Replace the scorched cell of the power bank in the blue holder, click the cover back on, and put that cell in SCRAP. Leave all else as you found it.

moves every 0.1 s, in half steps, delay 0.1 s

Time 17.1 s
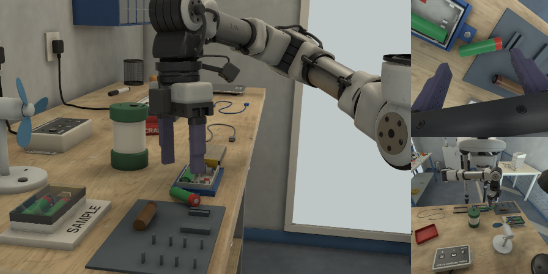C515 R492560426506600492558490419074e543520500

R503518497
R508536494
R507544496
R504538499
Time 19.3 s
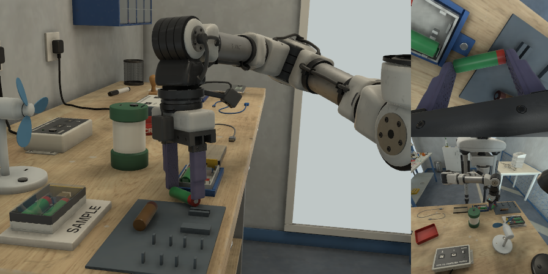C515 R493569425506600492558490419064e544524501

R504448509499464504500e508480500
R508456518499432506500e519478505
R512468526498414508500e532472506
R512478526498410508500e527486507
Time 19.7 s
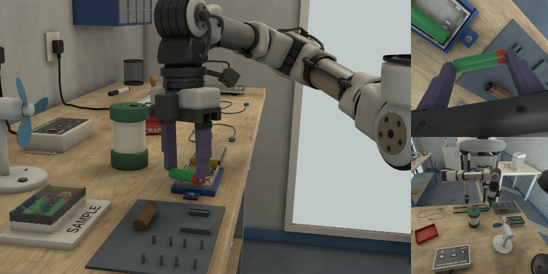C515 R494560428505600493581492442064e547519501

R510486525498410508500e527490507
R508490525500410508500e527494508
R510492525501410506500e531486507
R511494523501410506500e523500508
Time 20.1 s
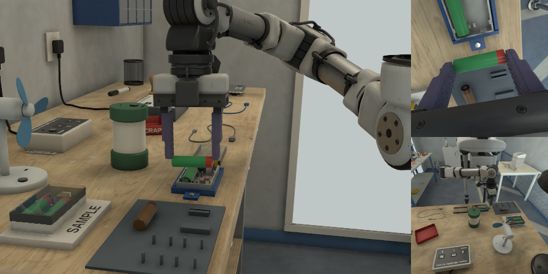C515 R496557433503600495600497502064e553517503

R509496523501410504500e525496508
R508498525503410505500e529490507
R510500525503410505500e532488506
R512502528503410505500e535490506
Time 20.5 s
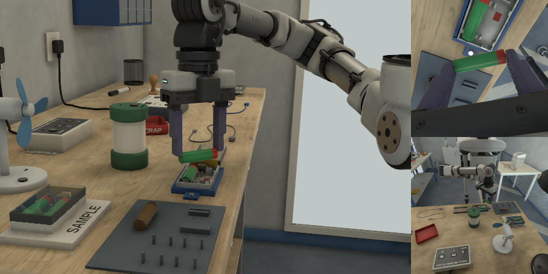C515 R498556438502600498579500561064e558516504

R513508532501410504500e535510510
R515516532503414503500e537506509
R511526523502432500500e527512508
R505530514502454500500e513516507
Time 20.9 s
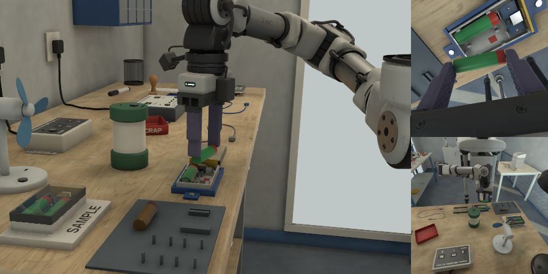C515 R501559444500600500529500596064e565517506

R501522504500476500500e503516505
hold
hold
hold
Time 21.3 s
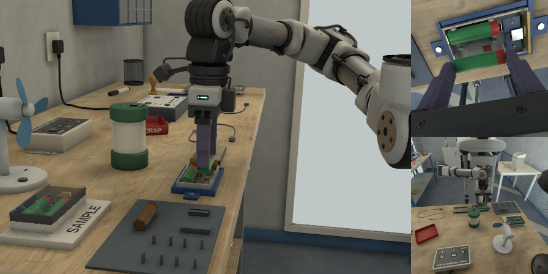C515 R501562445500600500514500599064e566519506

R498510500
R498520500
R498522500500498500500
R500518502
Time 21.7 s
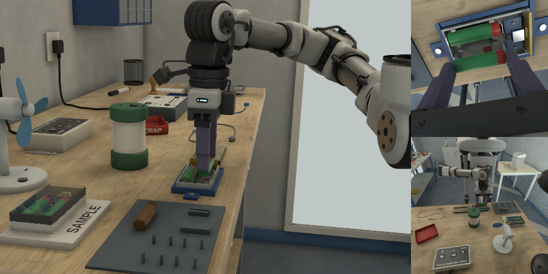C515 R501564445500600500515500599064e565520507

R500514500
R500514500
R500512500
R500512500
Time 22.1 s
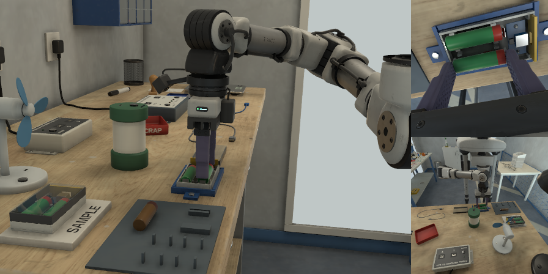C515 R501567445500600500514500599064e565522507

R500506500
R500500500500500500514
R500500500500500500505
hold
hold
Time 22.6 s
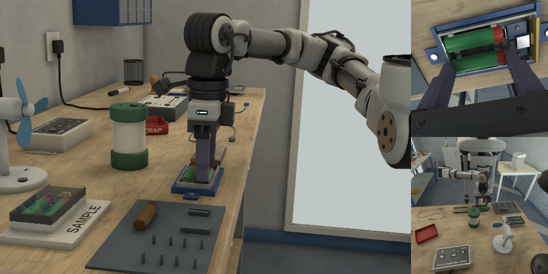C515 R501568445500600500514500599064e565522507

hold
hold
hold
hold
